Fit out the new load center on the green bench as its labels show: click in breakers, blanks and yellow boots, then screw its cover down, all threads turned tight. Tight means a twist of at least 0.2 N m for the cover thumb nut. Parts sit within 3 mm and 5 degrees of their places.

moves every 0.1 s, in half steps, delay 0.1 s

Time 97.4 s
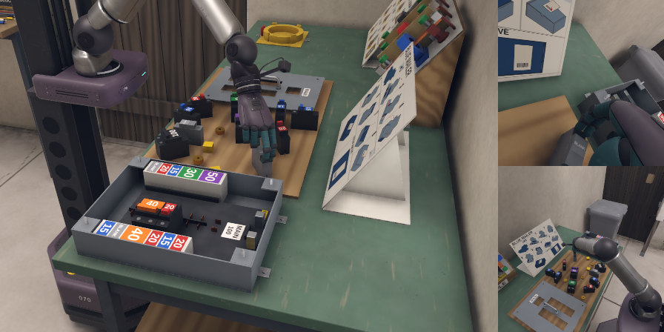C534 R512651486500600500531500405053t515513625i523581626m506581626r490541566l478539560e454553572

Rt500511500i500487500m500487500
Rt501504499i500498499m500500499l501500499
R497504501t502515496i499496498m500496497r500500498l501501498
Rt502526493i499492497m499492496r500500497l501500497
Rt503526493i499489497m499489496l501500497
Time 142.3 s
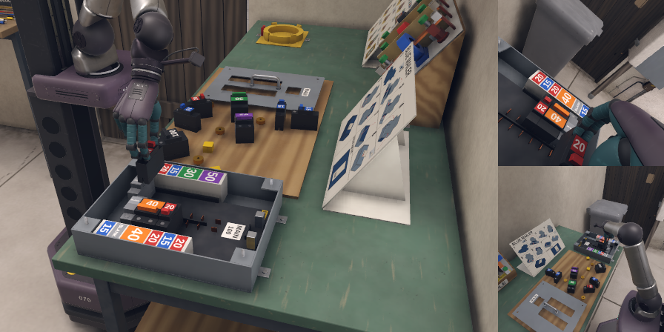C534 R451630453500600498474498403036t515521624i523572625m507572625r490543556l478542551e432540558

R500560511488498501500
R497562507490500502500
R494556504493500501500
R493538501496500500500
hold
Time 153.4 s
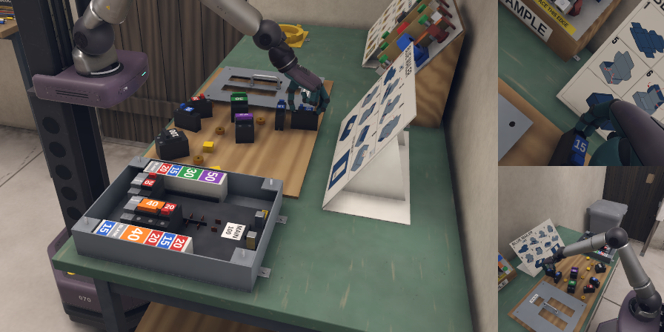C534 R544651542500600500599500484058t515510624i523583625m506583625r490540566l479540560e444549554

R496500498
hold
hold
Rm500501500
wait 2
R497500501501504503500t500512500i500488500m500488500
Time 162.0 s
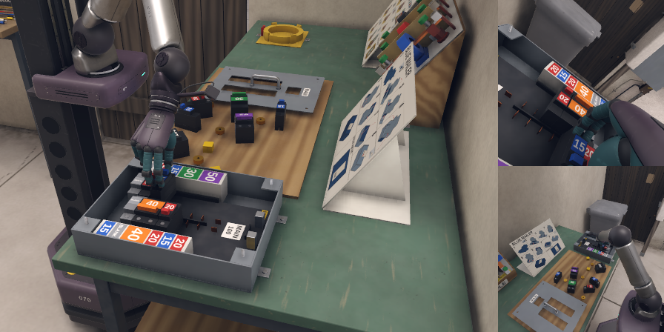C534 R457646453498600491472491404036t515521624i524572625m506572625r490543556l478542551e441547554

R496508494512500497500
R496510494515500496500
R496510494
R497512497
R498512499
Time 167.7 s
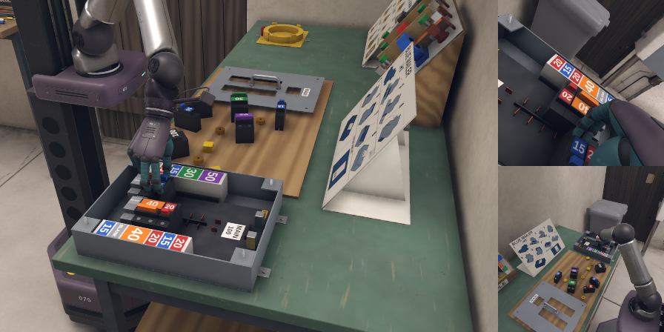C534 R456649450502600500472500404036t515519624i524570625m506571625r490543556l478542551e437547548

hold
R499498502500500500500
hold
hold
R499496502t503530492m499487495
R499498502
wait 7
Rt502524494i499489497m500489496
R500492500t501509499i499496500m500496499
R500488500498500499500t500499500i500501500m500501500
R500488500t500497500i500503500m500503500
Rt500496500i500505500m500505500
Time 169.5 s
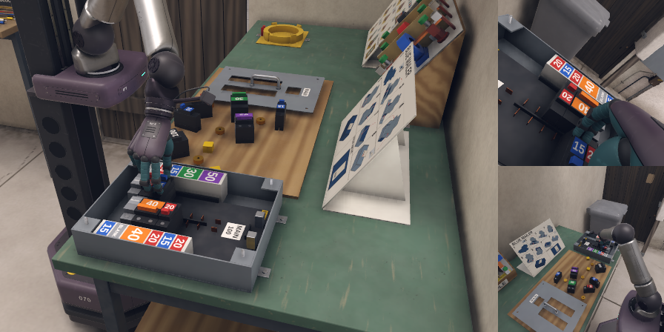C534 R457648450502600499472500404040t514517625i524572626m506572625r490543556l478542551e437547548

R497494501t501490500i500512500m500512500r500499502l500500502
Rt501493500i500510500m500510500r500498506l501498505
Ri500506500m500506500r500499504l501497506
Rt500500499r500499506l500499503
Rt500501500r500499505l500500502
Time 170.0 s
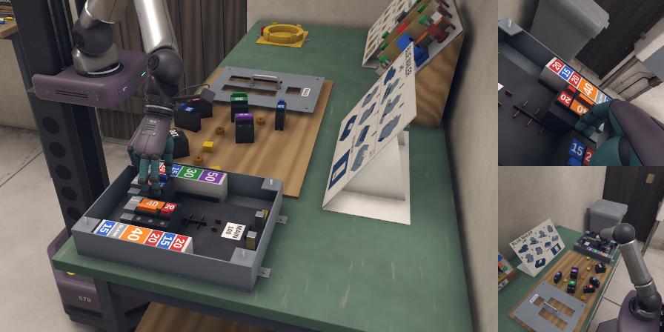C534 R457647450502600499472499404059t515509625i524583626m506583625r490541560l479540556e437547548

Rr500499505l500500502
Rr500500502
Rr500500501
Rl501500501
R499496502
R499484502
R499470502l500499501
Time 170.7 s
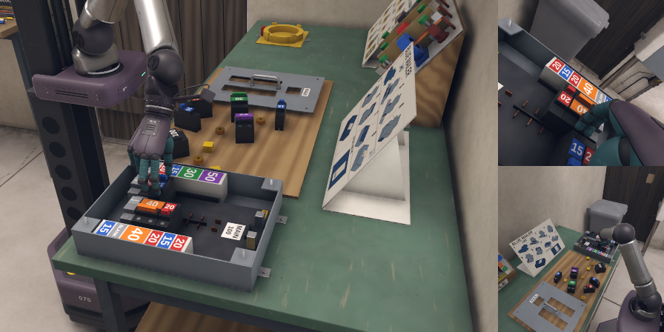C534 R457647450502600499472499404058t515510625i524583626m506583625r490540566l479540559e437547548

R502458510500498500500
R506450522
R515454546500494500500
R524464570500492500500
R535474599500490500500
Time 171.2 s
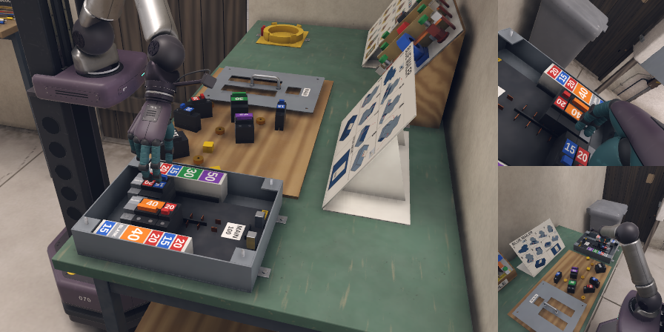C534 R458639453502600499473499404058t515510625i524583626m506583625r490540566l478539560e434543553

R543482621500488500500
R548488639500488500500
R549492646502488501500
R553494648502488501500e467474575
R553496648502488501500e464476567
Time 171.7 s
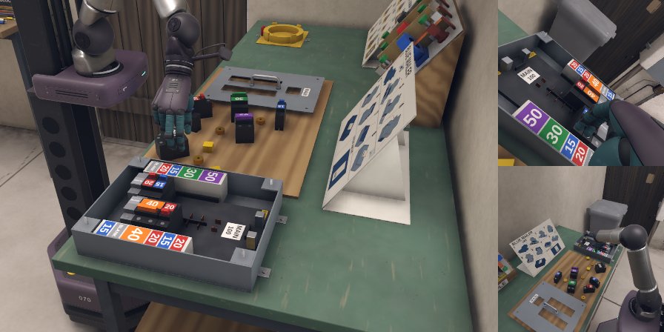C534 R467636479502600499481499402058t515510625i524583626m506583625r490540566l478539560e430536570

R553496648500488500500e465480559
R552498650500488500500
R552498650502488501500
R553500648501488503500
R553500648501488503500
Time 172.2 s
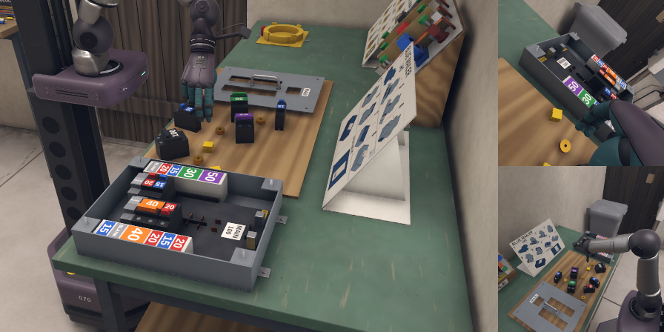C534 R479635510502600499490499401058t515510625i524583626m506583625r490540566l478539560e423531583

R551500647502488501500
R551500647502488501500
R550500640502488501500
R543500626500488500500
R537500606500490500500
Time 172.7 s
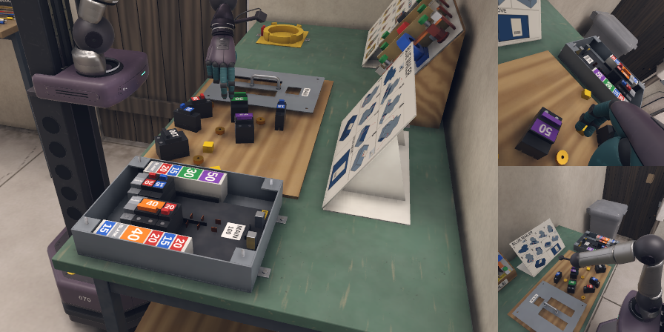C534 R491635542501600499499499400058t515510625i524583626m506583625r490540566l478539560e421531591

R525500577500492500500
R517500551502494501500
R508498526
hold
hold
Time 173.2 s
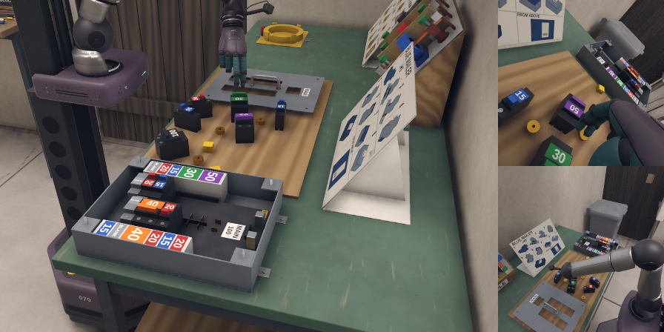C534 R498635558500600499504499400058t515510625i524583626m506583625r490540566l478539560e422532595

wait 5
R497500497
hold
hold
R496514498
R495530498
R495544498
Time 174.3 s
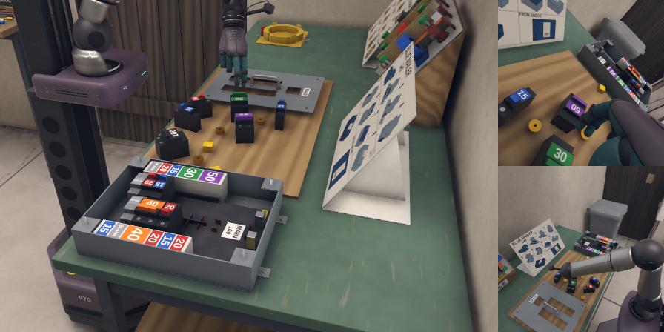C534 R498636558500600500505500400058t515510625i524583626m506583625r490540566l478539560e422532596

R495548498
R496552498
R496554498
R496548498
R496534498
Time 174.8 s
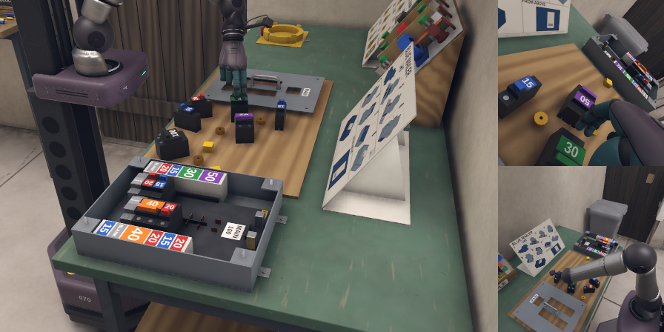C534 R497647558500600500505500400058t515510625i524583626m506583625r490540566l478539560e429535598

R496518498501498498500
hold
hold
Rm501500500
Rm501501500
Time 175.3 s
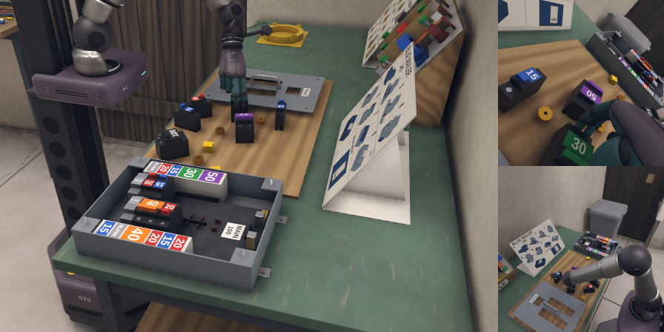C534 R497651558501600500505500400058t515510625i524583626m506583625r490540566l478539560e431537599

hold
R498500499
hold
Rt500506500i500494500m500495501
Rt500512500i500488500m500488501
Ri500488500
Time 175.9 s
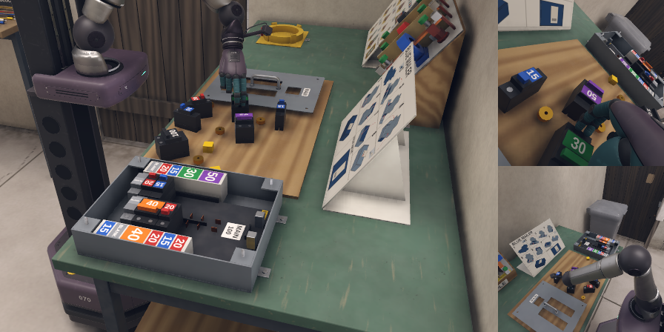C534 R497651558501600499505499400057t515511625i524582626m507583625r490540566l478539560e431537599

Rt500511500i500504500m499487500
Rt500504499i500498499m499498499
Rt501515497i499492498m499496498r500501498l501501498
Rt502525493i499484497m500491496r500500497
Rt502526493i498486497m500488496r500500497l501500497
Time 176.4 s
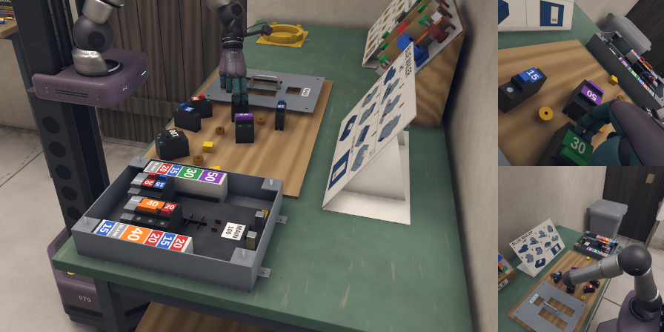C534 R497651558501600500505500400039t515520624i524573625m506573625r490540566l479539559e431537599

R496498498t502527492i498483496m500485495r500500497l500500498
R498488499r500500497l500500498
R498472499r500500497l500500498
R498446499r500500497l501501498
R496424498
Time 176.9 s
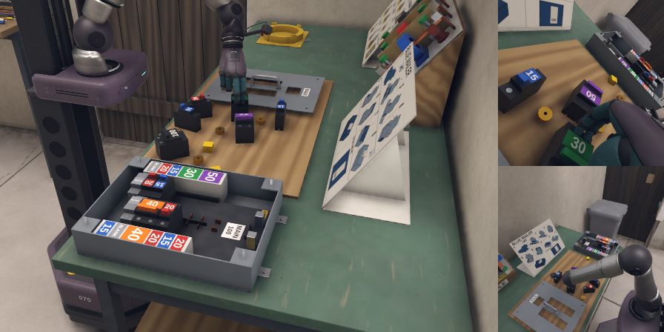C534 R497650558500600500505500400036t515521624i524572625m507572625r490540561l479540555e430536599

R496408498t502528492m499487496r500501497l500501498
R498404499
R498416499
R498434499r500501499l500501498
R496460498
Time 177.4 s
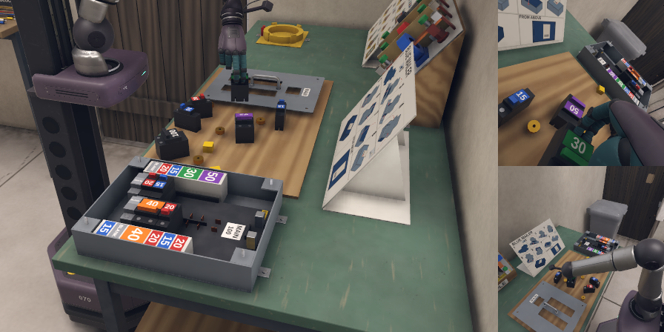C534 R497632558501600500505500400036t515521624i523572625m506572625r490541557l478541553e420531595

R499478497
Rr499501499
hold
R496498498
hold
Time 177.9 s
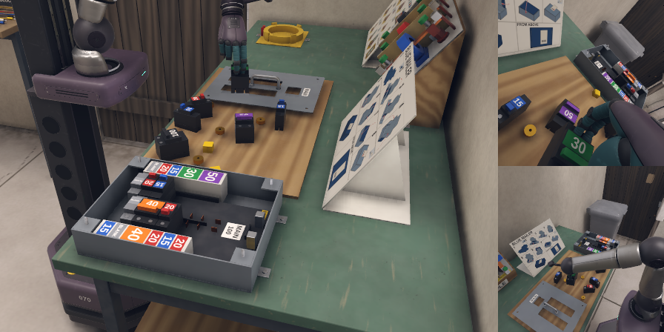C534 R497627558501600500505500400036t515521624i523572625m506572625r490542556l478542551e417530594

hold
B500499500
B500493500
B500482500
B500468500
B500456501
